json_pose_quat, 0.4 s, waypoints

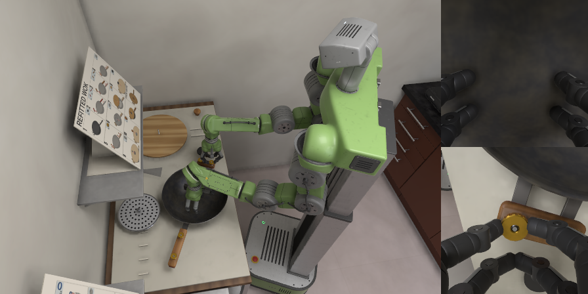R 480 -45 99, 0 1 -100, 93 36 0, 16, tips 18 -16 145, 18 17 146, -18 5 145, -18 -5 145. L 488 170 30, 1 0 -100, -3 100 0, 70, tips 18 43 147, 18 -43 146, -18 -43 147, -18 43 147. Base. Camera 200 825 1327, 16 -61 -78, -96 -29 2
{"right": {"position": [0.480, -0.045, 0.099], "rotation": [0.002, -0.568, -0.823, -0.002], "gripper": 0.016, "thumb": [0.018, -0.016, 0.145], "index": [0.018, 0.017, 0.146], "middle": [-0.018, 0.005, 0.145], "ring": [-0.018, -0.005, 0.145]}, "left": {"position": [0.488, 0.170, 0.030], "rotation": [0.005, -0.014, 1.000, -0.001], "gripper": 0.070, "thumb": [0.018, 0.043, 0.147], "index": [0.018, -0.043, 0.146], "middle": [-0.018, -0.043, 0.147], "ring": [-0.018, 0.043, 0.147]}, "base": [0.000, 0.000, 0.000]}

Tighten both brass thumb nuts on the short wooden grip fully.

{"right": {"position": [0.476, -0.046, 0.099], "rotation": [0.001, -0.671, -0.741, 0.000], "gripper": 0.002, "thumb": [0.018, 0.008, 0.133], "index": [0.018, -0.019, 0.126], "middle": [-0.018, -0.028, 0.122], "ring": [-0.018, 0.028, 0.122]}, "left": {"position": [0.485, 0.171, 0.018], "rotation": [-0.001, -0.015, 1.000, 0.001], "gripper": 0.055, "index": [0.018, -0.038, 0.147], "ring": [-0.018, 0.039, 0.147]}}
